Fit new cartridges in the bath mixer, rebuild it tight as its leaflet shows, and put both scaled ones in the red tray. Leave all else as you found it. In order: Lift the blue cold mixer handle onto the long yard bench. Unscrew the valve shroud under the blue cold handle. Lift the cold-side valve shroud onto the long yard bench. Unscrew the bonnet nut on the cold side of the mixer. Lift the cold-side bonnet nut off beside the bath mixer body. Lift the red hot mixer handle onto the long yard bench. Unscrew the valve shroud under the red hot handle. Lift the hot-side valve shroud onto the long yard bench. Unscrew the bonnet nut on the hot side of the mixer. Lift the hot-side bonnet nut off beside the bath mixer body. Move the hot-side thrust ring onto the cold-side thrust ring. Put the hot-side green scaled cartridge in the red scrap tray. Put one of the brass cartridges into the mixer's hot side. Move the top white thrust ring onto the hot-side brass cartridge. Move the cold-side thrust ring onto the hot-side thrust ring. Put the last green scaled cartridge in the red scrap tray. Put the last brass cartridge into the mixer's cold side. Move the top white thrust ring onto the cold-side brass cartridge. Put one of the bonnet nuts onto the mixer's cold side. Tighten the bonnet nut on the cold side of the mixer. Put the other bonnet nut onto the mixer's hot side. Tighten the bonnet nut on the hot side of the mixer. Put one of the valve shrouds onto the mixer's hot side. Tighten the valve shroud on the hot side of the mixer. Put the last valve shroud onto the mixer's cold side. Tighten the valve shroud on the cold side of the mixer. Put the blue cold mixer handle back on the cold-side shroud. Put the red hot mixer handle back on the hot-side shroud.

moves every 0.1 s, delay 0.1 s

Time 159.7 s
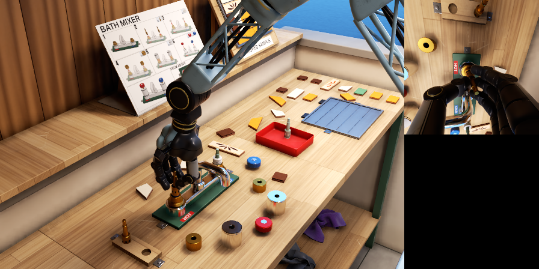C529 R485675500485598511422481559007t500486675i530506676m500516679r470506676e564524447

R500514500
R501513500
R501510500
R500505500
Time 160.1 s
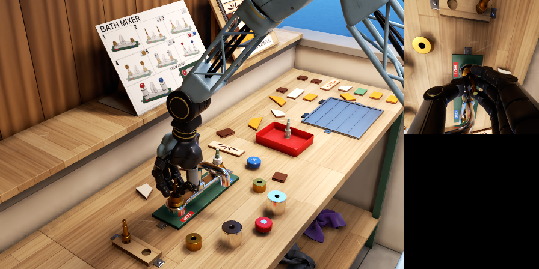C529 R485681500485598511422481559007t500485676i530506676m500515679r470506676e561527449

R500503500
hold
hold
Rt500504499m500494498
Rt500499500m500499500
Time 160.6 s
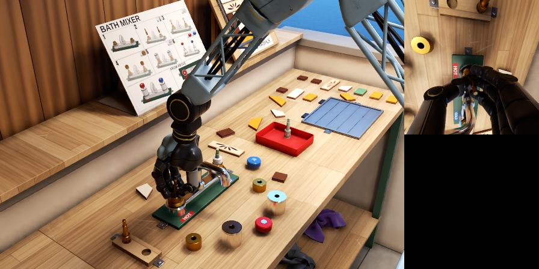C529 R485682500485598512422481559007t500486676i530506676m500516679r470506676e561528449

Ri500501500m500501500r500501500
hold
Rt500498500i500502500m500500499r500502500
Ri500502500m500500499r500502500
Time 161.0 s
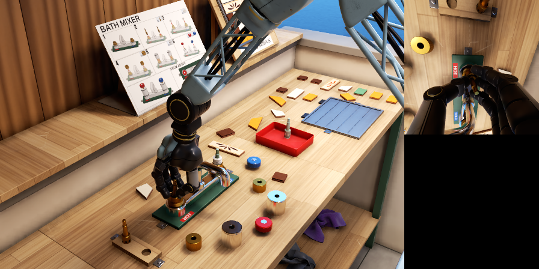C529 R485682500484598512422481559009t500485676i530507676m500518679r470507676e561528449

Rt500493500i500506500m500504499r500506500
Rt500490500i500510501m500506499r500510501
Rt500489501i500510502m500504500r500510502
Rt500493501m500501500
